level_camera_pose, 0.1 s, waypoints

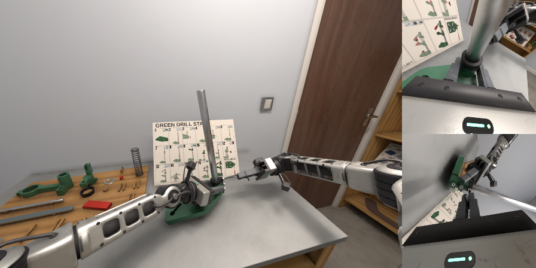R 154 338 432, -97 17 -19, -3 -83 -56, 4. L 60 375 419, 75 34 57, 63 -8 -77, 37. Base. Head -27 21. Camera 448, 0 35 94, 100 0 0
R539585358403517481497417444004 L515594355575534557563492423037 B500500500 E500500

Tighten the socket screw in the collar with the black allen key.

R539585358403517481494412453000 L515593355575533558563492423000 E502500
